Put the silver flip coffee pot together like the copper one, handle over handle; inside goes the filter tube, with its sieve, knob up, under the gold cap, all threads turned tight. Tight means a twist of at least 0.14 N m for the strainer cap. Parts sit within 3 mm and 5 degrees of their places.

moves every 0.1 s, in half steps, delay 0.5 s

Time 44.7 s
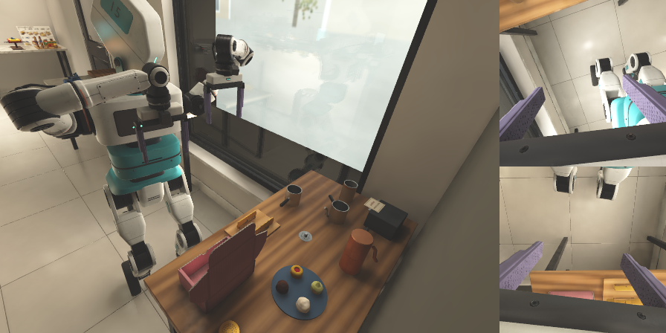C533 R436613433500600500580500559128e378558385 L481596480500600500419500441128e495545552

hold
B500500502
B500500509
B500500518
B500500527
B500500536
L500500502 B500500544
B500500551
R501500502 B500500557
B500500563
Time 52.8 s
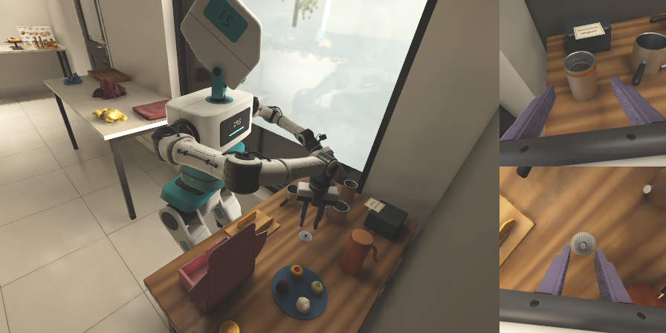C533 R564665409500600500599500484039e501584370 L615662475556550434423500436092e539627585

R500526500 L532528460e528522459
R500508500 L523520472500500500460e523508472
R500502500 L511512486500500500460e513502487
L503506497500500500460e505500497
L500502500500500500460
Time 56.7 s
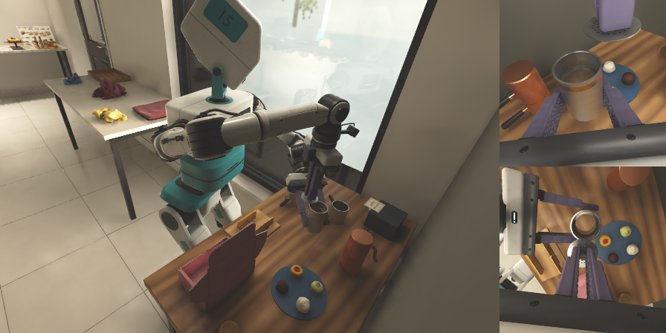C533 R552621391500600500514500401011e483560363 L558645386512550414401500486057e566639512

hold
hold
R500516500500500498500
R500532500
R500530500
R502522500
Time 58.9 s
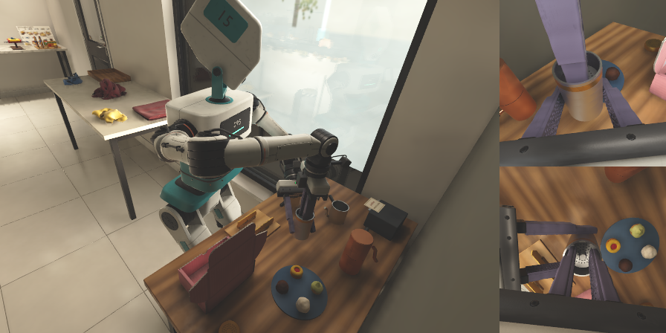C533 R552638391501600500506500400018e483567360 L553650386509550414401500490057e564641513

R450496423500520500540e438500467
R441522417500520500540e429514461
R439534418500520500540e429522463
R438540420500520502500
R438540420500518502500
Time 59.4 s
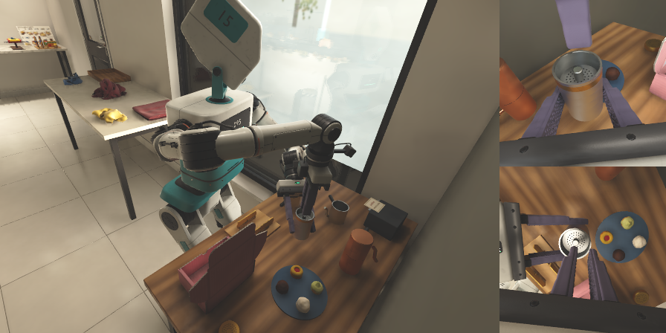C533 R548625383501600500498500400020e477563358 L553650386509550414401500490057e564641513

R438540422500518502500
R438540422500520502500
R436540423500520502500
R436540423500520500500
R435540425498520500500e437524496
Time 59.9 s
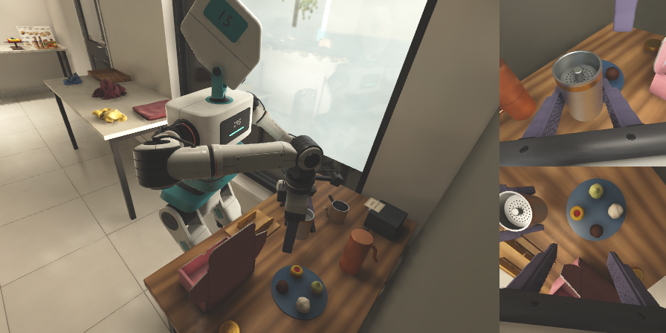C533 R531634360501600500479500402082e457569348 L553650386509550414401500490057e564641513

R435542425498520501500
R438548430500520502500
R441562437500520502500
R450566451498518500500
R466566471498516500500
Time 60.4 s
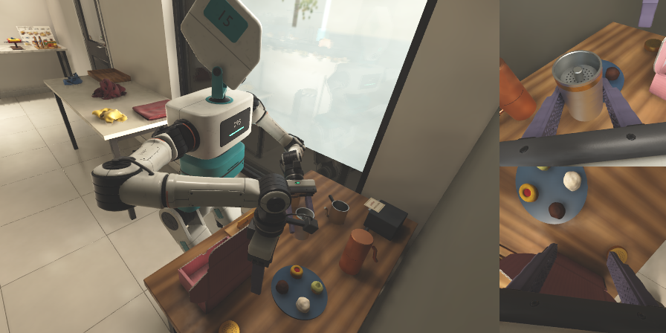C533 R513646339501600500461501408082e438578344 L552650386509550414401500490057e564641513

R482550488500510500500
R495522497500504500500
hold
hold
hold
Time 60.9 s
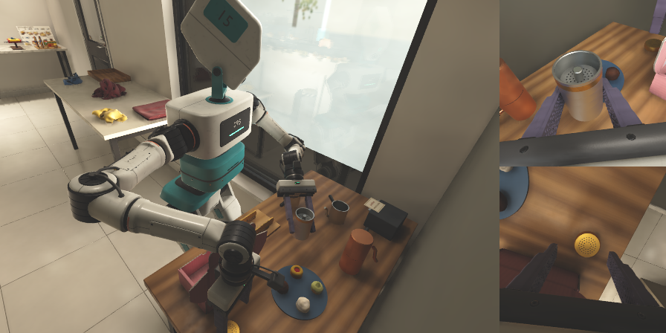C533 R499662324500600500445500417082e427586345 L552650386509550414401500490057e564641513

R500500500
R500504500
R500528500
R502552500
R500554500
R500544500500500500460
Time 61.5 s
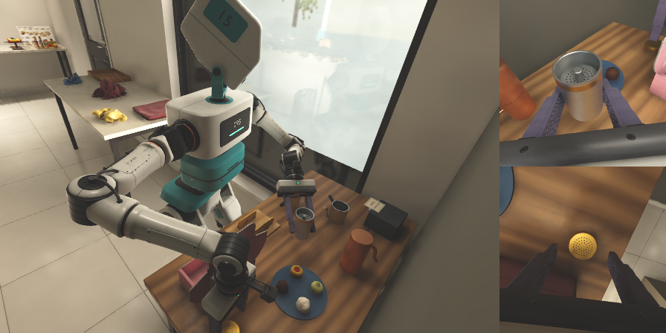C533 R498665324500600500443500418082e427587345 L553650386509550414401500490057e564641513

R500524500498500500460
R500508498498500500460
hold
R500500500500500500460
R500500502500500500490
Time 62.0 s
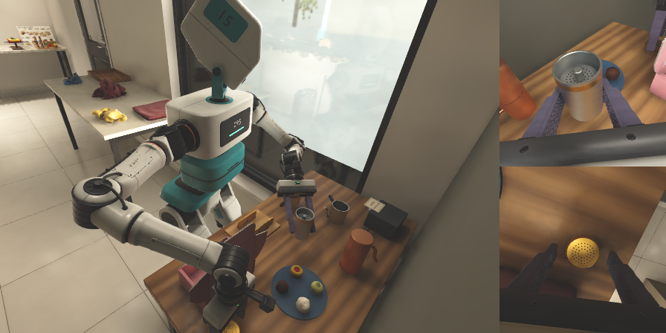C533 R498676324500600501443500418082e429589344 L553650386509550414401500490057e564641513

R500500502500500500490
R500500500502500500490
hold
R500500500500500500500
hold
hold
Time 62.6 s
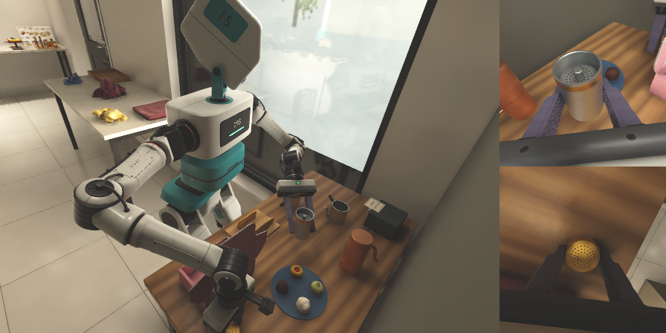C533 R498677324500600500443500418057e429590344 L553650386509550414401500490057e564641513

hold
R504472499500498500500
R513442499500492500500e504480501
R532426512500482500500
R551422528500474500500 L500500500
R561430545500470502500
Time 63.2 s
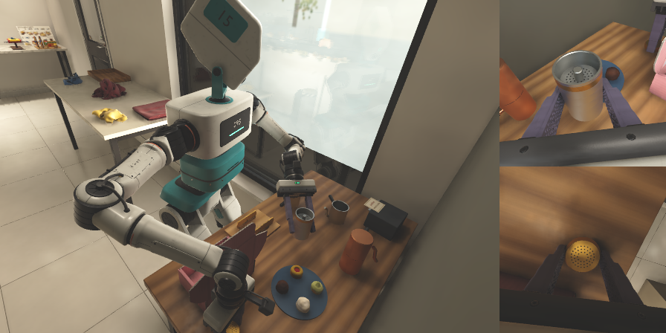C533 R498677324500600500443500418057e429589344 L553650386509550414401500490057e564641513

R565438556500468500500
R566442562500468500500
R565446566502468500500e560466506
R564448568502468500500e561462510
R564448570500468500500
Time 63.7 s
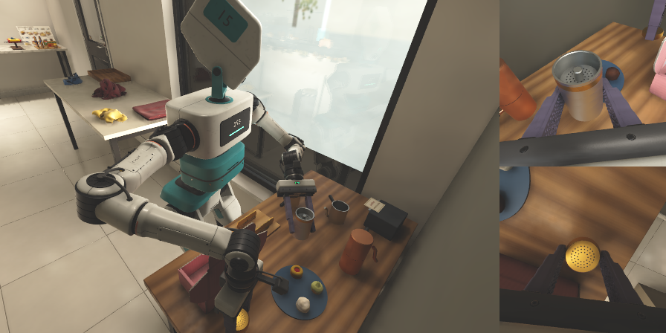C533 R507660328500600500457500410057e435583344 L553650386509550414401500490057e564641513

R561448572500468498500
R559450573500468498500
R557448575500470500500
R557448575500470500500
R554450576500468500500e560466534
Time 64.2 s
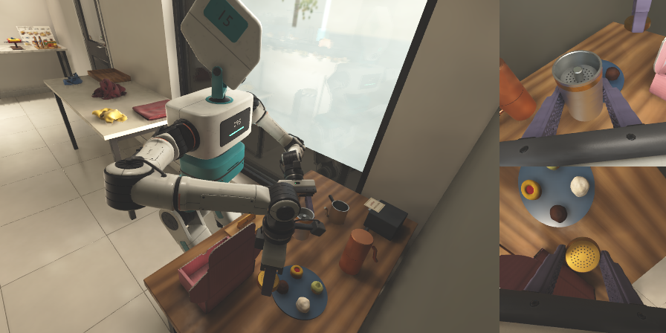C533 R525645346500600500487500401057e452574346 L553650386509550414401500490057e564641513

R551452580502468500500
R550456584500468498500
R546468585500470498500
R528494572500474500500
R512518556500478500500
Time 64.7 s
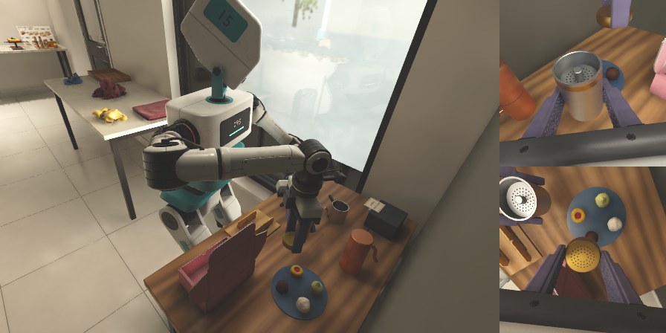C533 R541630367500600500518500402057e470565353 L553650386509550414401500490057e564641513

R501518531502488499500
hold
hold
R500500498500500500500
R500504498
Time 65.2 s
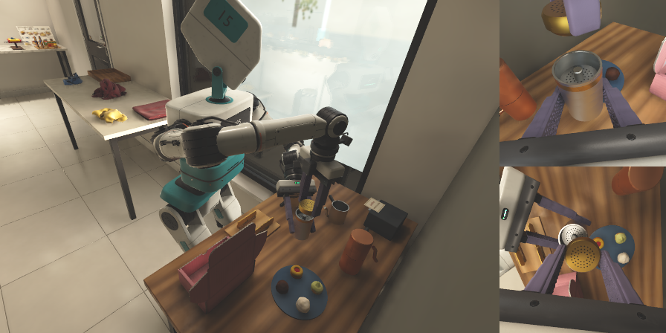C533 R552623388500600499545499411057e483562362 L553650386509550414401500490057e564641513

R500522500
R500538500
R498534500
R500522500500506500500
R500510500500544500500e497490503
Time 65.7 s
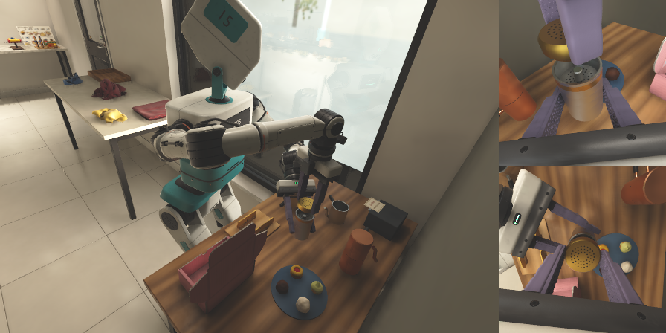C533 R552625391500600500548500412057e483563362 L553650386509550414401500490057e564641513

R500504500500584500500
R500502500500602500500
R500504500500604500500
R500504500500604500500
R500502500500604500500e496478509
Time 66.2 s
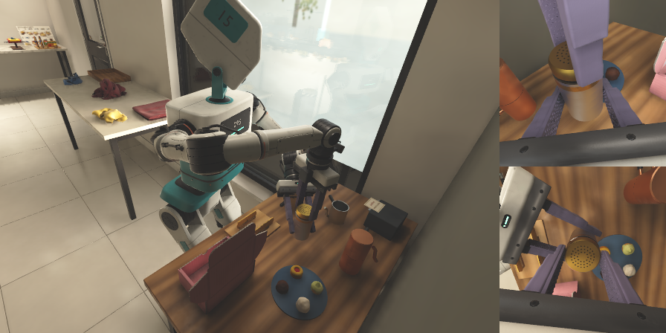C533 R552632391500600500542500409057e483564361 L553650386509550414401500490057e564641513

R498504500500604500500
R498504501500604500500
R500504500500606500500
R500504502500606500500e496478516
R500504502500604498500
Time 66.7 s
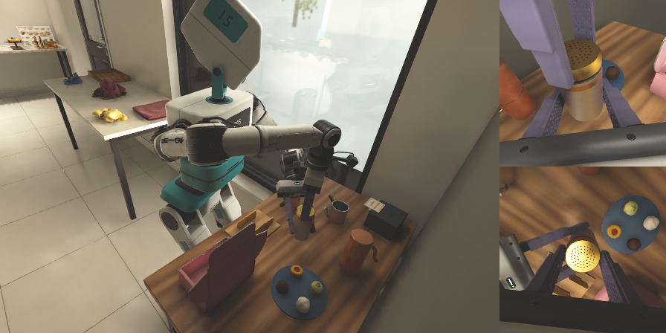C533 R552632391500600500448500414057e482559363 L553650386509550414401500490057e564641513

R500504502500604500500
R500504500502604500500
R500504500500598500511
R500504502500570500500e498480516
R500504502500536498500
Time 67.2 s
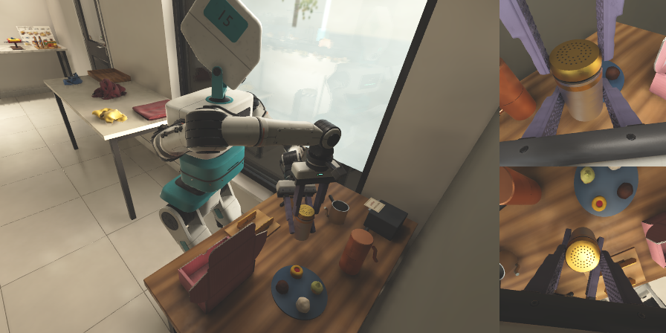C533 R552632391500600500400500499057e481554366 L553650386509550414401501490057e564641513

R500504502500514500500
R500504500500504500500
hold
hold
hold
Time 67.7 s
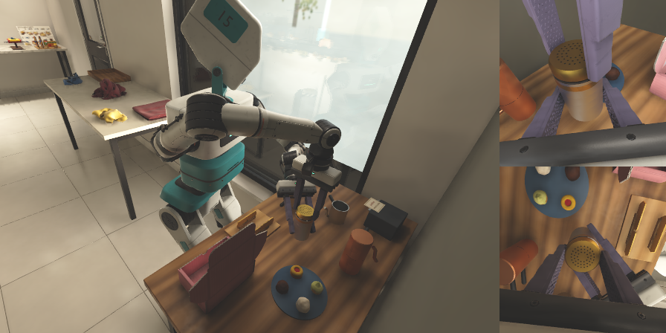C533 R552632391500600500431500572057e481549370 L553650386509550414401500490057e564641513

hold
R500494500
R500490500500492500500
R500492500500454500500
R500498500500416500500
R500500500498400500500
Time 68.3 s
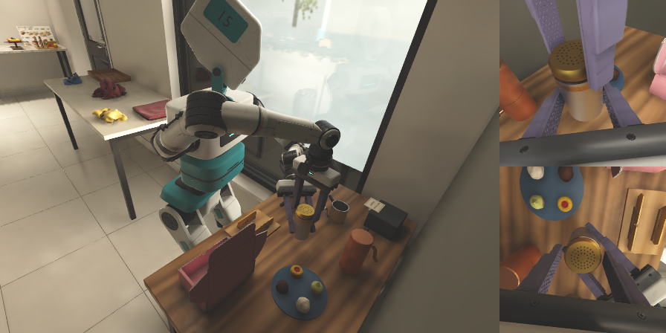C533 R552633391501600500434500575068e481549370 L552650386509549414401500490057e564641513

R498500500498396500500
R500500500500396502500
R500502500500396502500e505518489
R500502500500396500500
R500500500500396500500
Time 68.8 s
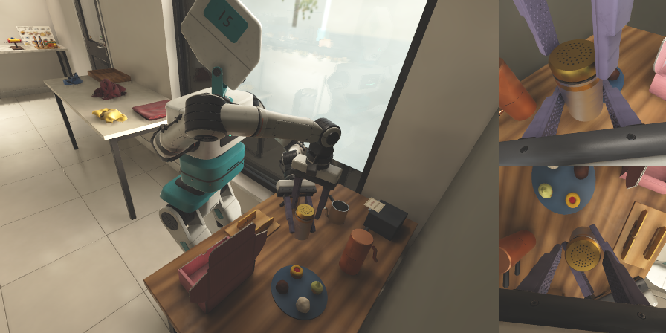C533 R552631391501600500408501539068e481552367 L553650386509550414401500490057e564641513

R500500500500396500500
R500500500500396500500
R500500500500394500500e500514492
R500500500500394500500
R500500500500396500500
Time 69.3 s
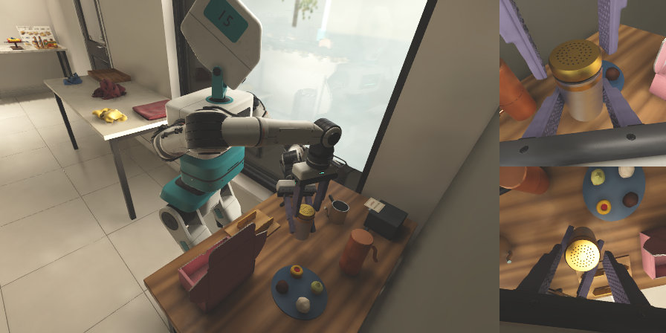C533 R552631391500600500418500443068e482558364 L552650386509550414401500490057e564641513

R500500500500396500500
R500500500500396500500
R500500500500396500500e501512496
R500500500500396500500
R500500500500396500500
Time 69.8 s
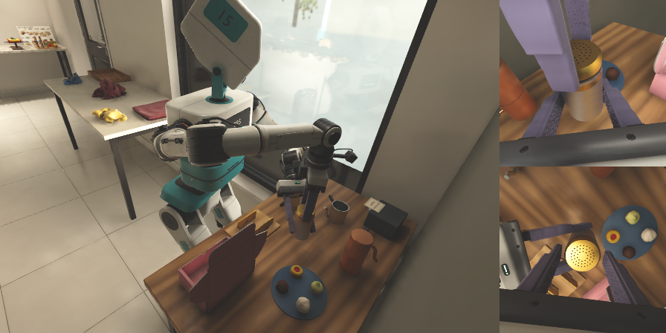C533 R552631391500600500505500400068e483563361 L552650386509550414401500490057e564641513

R500500500500396500500
R500500500500396500500
R500500500500396500500e502506499
R500500500498396500500
R500500500498394500500
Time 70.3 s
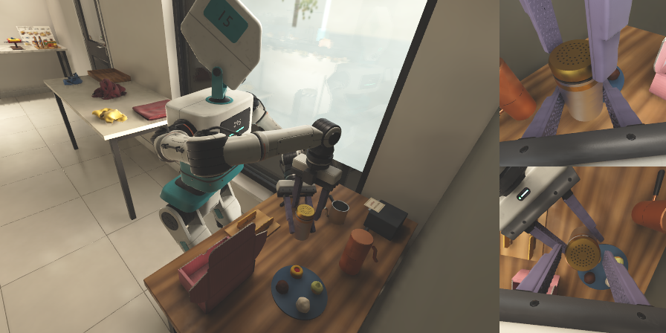C533 R552631391500600500587500451068e483568359 L553650386509550414401500490057e564641513

R498500500500394502500
R500500500500396502500
R500500500500396500500
R500502500500396500500e500508498
R500500500500402500485
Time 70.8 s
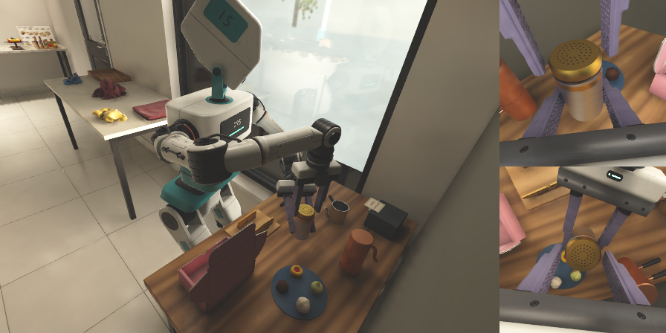C533 R552631391501600500588499547068e484571358 L552650386509550414401500490057e564641513

R500498502500430500500
R500500500500464500500
R500500500498486500500
R500500500498504500500
R500500500500544500500
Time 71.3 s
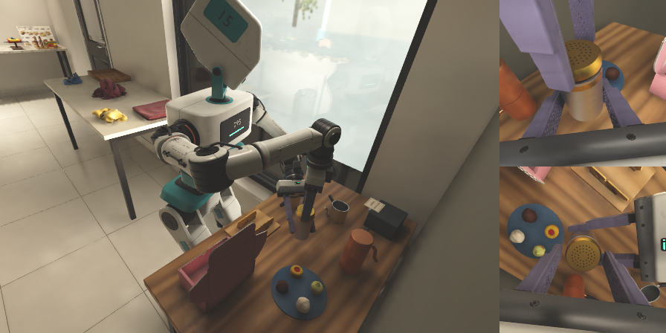C533 R552631390500600500508500600068e485575358 L552650386509550414401500490057e564641513

R500500500500584500500 L500500500502500500500
R500500500500602500500e497484503
R500502500500606500500
R500500500500606500500
R500500500500604500500
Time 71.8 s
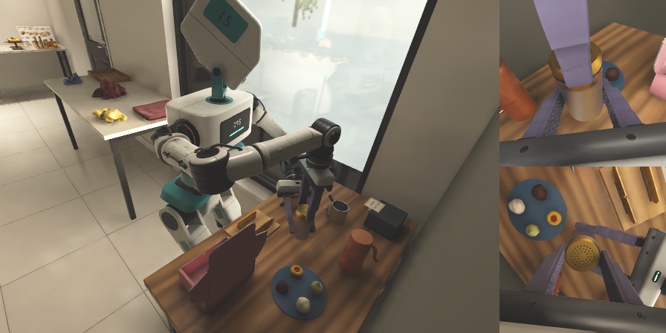C533 R552631391500600500489500599057e485575358 L552650386509549413401500490057e564641513

R500500500500604500500
R500500500500606500500e497484503
R500500500500606500500
R500500500500604500500
R500502500500604500500e495482505
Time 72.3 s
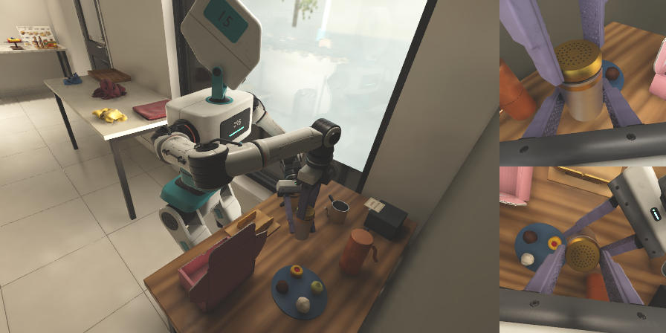C533 R552631391500600500576500565057e484572358 L552650386509550414401500490057e564641513

R500500500500606500500
R500500500500606500500
R500500500500604498500
R500500500500604498500
R498500500500606500500e496480507
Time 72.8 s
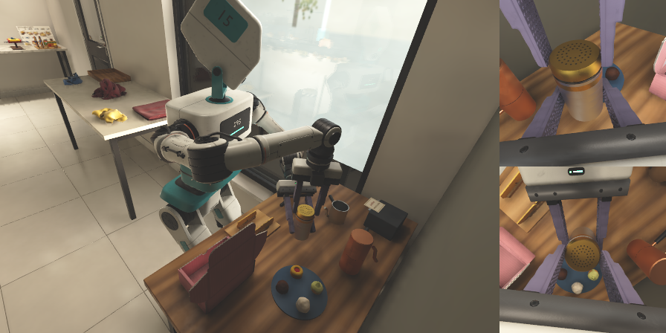C533 R552631391500600500595500470057e484568360 L552650386509550414401500490057e564640513

R500500500500606500500
R500500500500604500500
R500500500500604500500
R500500502500606500500
R500500502500606500500e499476514
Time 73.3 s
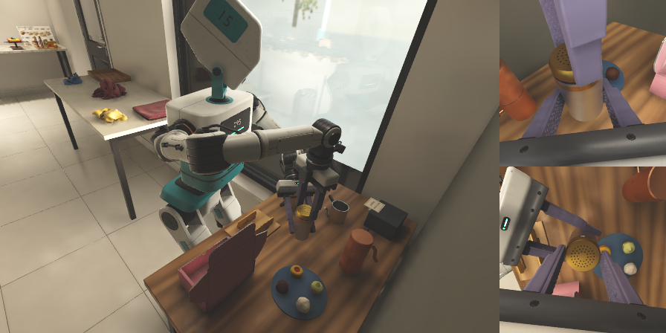C533 R552631391501600500525500403057e482563361 L552650386509550414401500490057e564641513

R500500502500604500500
R500500502500604500500
R500500500502604500500
R500500500502604500500
R500500500500606500500e498474518
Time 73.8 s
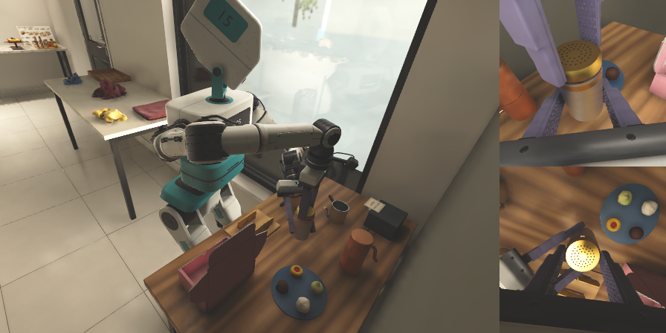C533 R552631390501600500431501428057e482558363 L552650386509550414401500490057e564641513

R500500502500606500500
R500500502500598500511
R500500500500570500500
R500500500500538500500
hold
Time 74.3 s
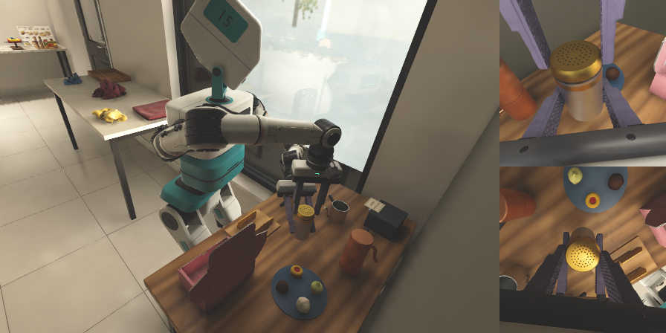C533 R552632390500600500402500520057e481552367 L553650386509550414401500490057e564641513

R500500500500502500500
hold
hold
hold
hold
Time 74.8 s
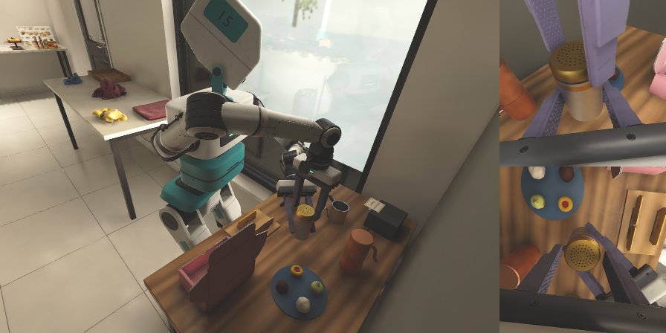C533 R552632391500600500435500576068e481549370 L553650386509550414401500490057e564640513

R500500500500456500500
R500500500500410500500
R500502498500396500500
R500500498500396500500e499518485
R500500500500396500500
R500500502500396500500
R500500500500396500500
R500500500500396500500
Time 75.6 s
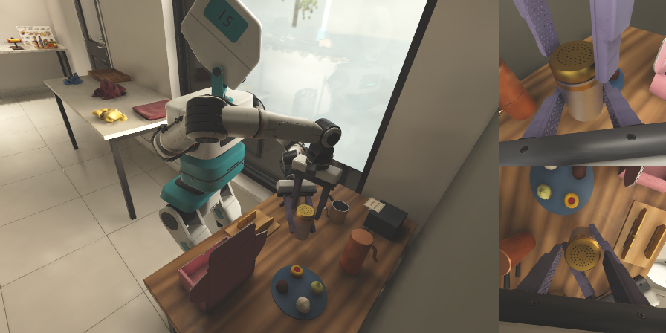C533 R552632391500600500409500541068e481553367 L552650386509550414401500490057e564640513

R500500500498396500500
R500500500500396498500e500514492
R500502500500396500500
R500500500500396500500
R500500500500396500500
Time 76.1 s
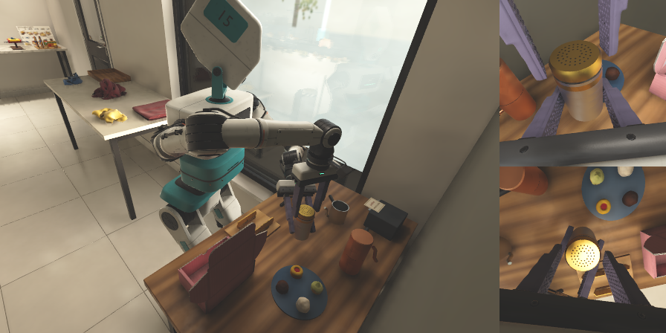C533 R552632391500600500417500445068e482559363 L552650386509550414401500490057e564640513

R500500500500396500500
R498502500500396500500e503512495
R500500498500396500500
R500500500500394500500
R500500500500394500500
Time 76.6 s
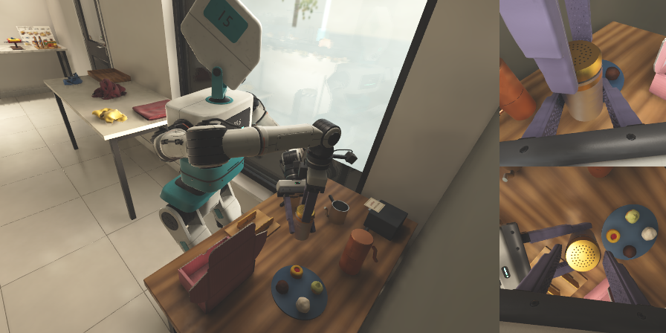C533 R552632391500600500502500400068e483564361 L553650386509550414401500490057e564641513

R500500500498396500500
R500500500498396500500e502508499
R500502502500396500500
R500500502500396500500
R500500500500396502500
